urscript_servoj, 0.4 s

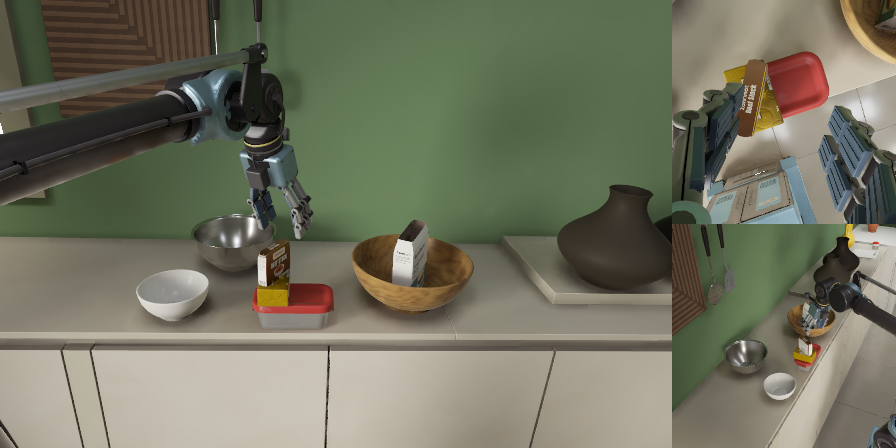R joints 26 -12 85 -2 70 5, 725 -233 251, 28 -18 -94, -51 -86 1, 72. Camera -113 -283 591, 92 -6 -38, -5 -100 4
servoj([0.4484, -0.2168, 1.4891, -0.0354, 1.2193, 0.0924])
rq_move(101)

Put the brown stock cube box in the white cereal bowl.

servoj([0.3674, -0.2594, 1.5284, -0.0544, 1.2332, 0.1749])
